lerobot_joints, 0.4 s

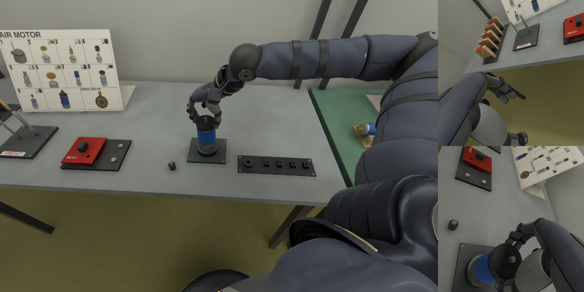R joints 111 66 -111 120 78 -51 30, 500 -225 141, 0 -1 -100, 87 49 -1, 53, tips 14 12 124, 25 79 125, 6 80 125, -11 43 56, -22 42 51. L joints 76 97 -59 120 85 -70 26, 435 432 222, 0 -1 -100, -100 0 0, 56, tips 15 -11 124, 24 -82 126, 7 -82 125, -10 -41 66, -21 -39 59. Torso joints 671. Base. Head -31 50. Camera 115 -39 528, 55 -33 -76, -52 -86 0
{"right_j1.pos": 110.6, "right_j2.pos": 66.4, "right_j3.pos": -111.3, "right_j4.pos": 120.4, "right_j5.pos": 78.3, "right_j6.pos": -51.0, "right_j7.pos": 30.0, "right_grip.pos": 55, "right_thumb_x.pos": 14.0, "right_thumb_y.pos": 11.7, "right_thumb_z.pos": 124.1, "right_index_x.pos": 24.6, "right_index_y.pos": 79.1, "right_index_z.pos": 125.3, "right_middle_x.pos": 6.3, "right_middle_y.pos": 79.7, "right_middle_z.pos": 124.9, "right_ring_x.pos": -10.6, "right_ring_y.pos": 42.6, "right_ring_z.pos": 56.1, "right_little_x.pos": -22.1, "right_little_y.pos": 41.8, "right_little_z.pos": 51.0, "left_j1.pos": 76.0, "left_j2.pos": 96.9, "left_j3.pos": -58.5, "left_j4.pos": 119.9, "left_j5.pos": 85.2, "left_j6.pos": -70.5, "left_j7.pos": 25.9, "left_grip.pos": 58, "left_thumb_x.pos": 15.2, "left_thumb_y.pos": -11.2, "left_thumb_z.pos": 124.4, "left_index_x.pos": 23.8, "left_index_y.pos": -81.8, "left_index_z.pos": 125.6, "left_middle_x.pos": 6.5, "left_middle_y.pos": -81.8, "left_middle_z.pos": 125.4, "left_ring_x.pos": -10.2, "left_ring_y.pos": -40.6, "left_ring_z.pos": 66.3, "left_little_x.pos": -21.1, "left_little_y.pos": -38.8, "left_little_z.pos": 59.5, "t1.pos": 671.1, "forward.pos": 0.0, "left.pos": 0.0, "turn_left.pos": 0.0, "pan.pos": -31.2, "tilt.pos": 49.9}

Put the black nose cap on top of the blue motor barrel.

{"right_j1.pos": 111.6, "right_j2.pos": 56.2, "right_j3.pos": -112.5, "right_j4.pos": 126.0, "right_j5.pos": 60.0, "right_j6.pos": -76.2, "right_j7.pos": 88.4, "right_grip.pos": 39, "right_thumb_x.pos": 17.0, "right_thumb_y.pos": 34.6, "right_thumb_z.pos": 121.1, "right_index_x.pos": 22.8, "right_index_y.pos": 67.1, "right_index_z.pos": 124.0, "right_middle_x.pos": 6.1, "right_middle_y.pos": 69.0, "right_middle_z.pos": 122.8, "right_ring_x.pos": -10.8, "right_ring_y.pos": 42.8, "right_ring_z.pos": 55.9, "right_little_x.pos": -21.5, "right_little_y.pos": 41.4, "right_little_z.pos": 51.3, "left_j1.pos": 75.9, "left_j2.pos": 97.0, "left_j3.pos": -58.6, "left_j4.pos": 120.0, "left_j5.pos": 85.1, "left_j6.pos": -70.4, "left_j7.pos": 25.9, "left_grip.pos": 58, "left_thumb_x.pos": 15.2, "left_thumb_y.pos": -11.3, "left_thumb_z.pos": 124.4, "left_index_x.pos": 23.8, "left_index_y.pos": -82.0, "left_index_z.pos": 125.6, "left_middle_x.pos": 6.6, "left_middle_y.pos": -82.0, "left_middle_z.pos": 125.4, "left_ring_x.pos": -10.3, "left_ring_y.pos": -40.6, "left_ring_z.pos": 65.9, "left_little_x.pos": -21.1, "left_little_y.pos": -38.9, "left_little_z.pos": 59.0, "t1.pos": 671.8, "forward.pos": 0.0, "left.pos": 0.0, "turn_left.pos": 0.0, "pan.pos": -31.2, "tilt.pos": 49.9}
